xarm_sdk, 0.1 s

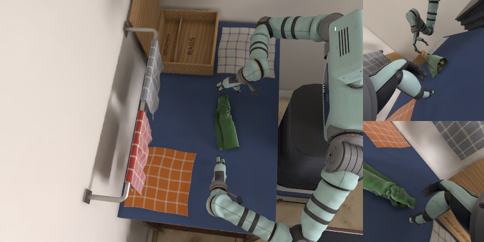R 450 -78 100, 0 -1 -100, 100 1 0, 60, tips 13 3 105, 18 75 105, 4 76 106. L 459 228 49, 6 -47 -88, -11 87 -47, 31, tips 12 -17 104, 17 -61 105, 3 -62 105. Base. Camera 453 574 1364, 13 -37 -92, -99 -12 -9
right.set_servo_cartesian([450.2, -77.8, 100.3, -180.0, 0.4, 90.7])
right.set_gripper_position(631)
right.move_thumb(13.2, 3.0, 104.6)
right.move_index(17.8, 74.9, 105.4)
right.move_middle(3.5, 76.0, 105.5)
left.set_servo_cartesian([459.3, 228.0, 48.6, -151.8, -0.1, -172.9])
left.set_gripper_position(331)
left.move_thumb(12.2, -17.4, 104.0)
left.move_index(17.3, -61.2, 104.9)
left.move_middle(3.2, -61.5, 105.2)
base.move(0.0, 0.0, 0.0)

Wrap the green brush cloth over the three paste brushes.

right.set_servo_cartesian([451.4, -77.9, 98.8, -179.9, -0.1, 91.2])
right.set_gripper_position(418)
right.move_thumb(12.2, 14.0, 104.6)
right.move_index(17.8, 62.9, 105.4)
right.move_middle(3.5, 64.0, 105.5)
left.set_servo_cartesian([460.9, 226.0, 54.8, -152.2, -0.1, -167.4])
left.set_gripper_position(337)
left.move_thumb(12.4, -17.8, 104.0)
left.move_index(17.3, -61.4, 104.9)
left.move_middle(3.3, -60.9, 105.1)
base.move(0.1, -0.1, 0.0)
